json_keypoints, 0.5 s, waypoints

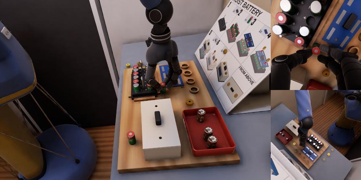R 593 -591 75, 0 0 -100, 100 -7 0, 14, tips 0 -20 176, 15 18 178, -15 15 177. Base. Camera 287 -1038 515, 30 71 -64, 86 -50 -15
{"arm": {"points": [593.7, -591.0, 195.4, 576.3, -589.6, 75.5, 610.1, -592.1, 75.3], "thumb": [0.0, -19.7, 175.9], "index": [15.2, 18.4, 177.9], "middle": [-15.2, 15.1, 176.9]}, "base": [0.0, 0.0, 0.000]}

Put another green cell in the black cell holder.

{"arm": {"points": [584.0, -542.7, 255.4, 574.2, -540.1, 135.4, 593.9, -544.7, 135.4], "thumb": [0.0, -17.1, 175.1], "index": [15.2, 14.3, 176.7], "middle": [-15.2, 15.8, 176.9]}}
